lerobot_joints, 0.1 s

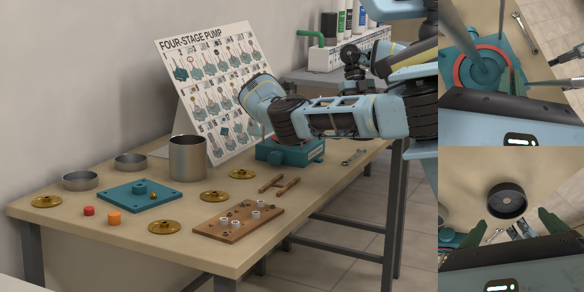R joints 92 71 -62 78 -79 108 -128, 436 -498 67, -32 30 -90, -70 -72 1, 110. L joints 103 -6 -75 50 -72 83 -73, 506 -148 76, -42 -51 -75, -81 59 4, 7. Torso joints 391. Base. Camera -226 1583 638, 48 -82 -30, -87 -50 0
{"right_j1.pos": 91.5, "right_j2.pos": 70.6, "right_j3.pos": -62.1, "right_j4.pos": 77.7, "right_j5.pos": -78.7, "right_j6.pos": 107.9, "right_j7.pos": -127.6, "right_grip.pos": 100, "left_j1.pos": 103.3, "left_j2.pos": -5.9, "left_j3.pos": -74.5, "left_j4.pos": 50.0, "left_j5.pos": -71.9, "left_j6.pos": 82.9, "left_j7.pos": -73.3, "left_grip.pos": 6, "t1.pos": 391.1, "forward.pos": 0.0, "left.pos": 0.0, "turn_left.pos": 0.0}

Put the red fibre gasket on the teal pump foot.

{"right_j1.pos": 91.5, "right_j2.pos": 70.6, "right_j3.pos": -62.1, "right_j4.pos": 77.8, "right_j5.pos": -78.7, "right_j6.pos": 107.9, "right_j7.pos": -127.5, "right_grip.pos": 100, "left_j1.pos": 103.4, "left_j2.pos": -6.6, "left_j3.pos": -74.8, "left_j4.pos": 48.5, "left_j5.pos": -71.7, "left_j6.pos": 83.9, "left_j7.pos": -73.4, "left_grip.pos": 0, "t1.pos": 391.1, "forward.pos": -0.1, "left.pos": 0.1, "turn_left.pos": 0.0}
